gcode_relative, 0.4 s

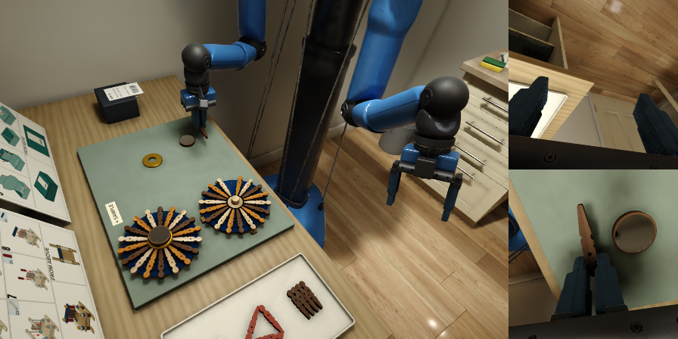R 315 -187 65, 0 -1 -100, 91 -41 0, 11. L 325 460 201, 29 29 -91, -4 96 29, 94. Base. Camera 873 402 693, -59 -38 -72, -61 79 8

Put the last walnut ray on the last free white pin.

T1 G91 G1 X41.0 Y90.6 Z-0.3 A-0.2 B-0.3 C-6.4 S0.2
